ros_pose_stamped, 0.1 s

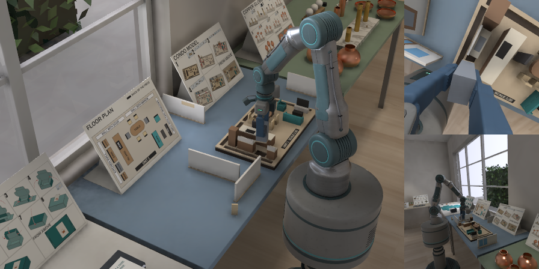R 359 -141 127, -5 6 -100, 19 -98 -7, 29. Base. Camera -412 1600 1463, 42 -69 -58, -86 -51 -1
pose: {position: {x: 0.3587, y: -0.1409, z: 0.1271}, orientation: {x: -0.995, y: -0.095, z: 0.021, w: 0.031}}
gripper: {position: 0.0290}
base: {forward: 0.0000, left: 0.0000, turn_left: 0.000}

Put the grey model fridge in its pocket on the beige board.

pose: {position: {x: 0.3568, y: -0.1390, z: 0.0836}, orientation: {x: -0.999, y: -0.018, z: 0.020, w: 0.029}}
gripper: {position: 0.0232}
